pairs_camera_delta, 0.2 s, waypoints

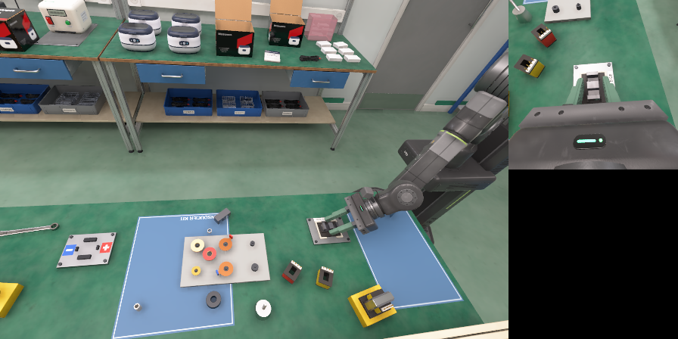R 244 176 752, -79 47 39, -12 -75 65, 35. Base. Camera 687, 10 -66 -74

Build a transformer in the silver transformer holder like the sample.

position x=+2 y=-2 z=-3
